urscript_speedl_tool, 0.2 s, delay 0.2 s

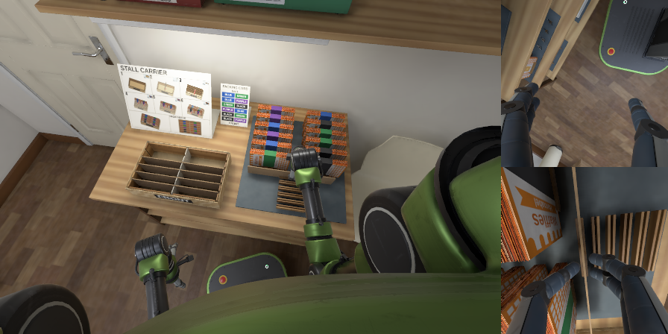R 180 826 410, 0 100 0, -16 0 -99, 14, tips 0 -16 145, 12 15 147, -12 15 146. L -278 918 60, -6 98 16, 35 17 -92, 126, tips 0 75 145, 12 -74 147, -12 -74 147. Base. Head -15 62. Camera 904, 0 88 47, 100 0 0

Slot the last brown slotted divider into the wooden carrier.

speedl(in_tool([0.046, -0.005, -0.003, 0.00, 0.00, 0.00]), a=5) # right
rq_move(227) # right
set_thumb([0.000, 0.000, 0.000]) # right
set_index([0.000, 0.000, 0.000]) # right
set_middle([0.000, 0.000, 0.000]) # right
speedl(in_tool([0.000, 0.000, 0.000, 0.00, 0.00, 0.00]), a=5) # left
rq_move(0) # left
set_thumb([0.000, 0.000, 0.000]) # left
set_index([0.000, 0.000, 0.000]) # left
set_middle([0.000, 0.000, 0.000]) # left
set_base([0.000, 0.000, 0.00])
set_head([0.00, 0.00])
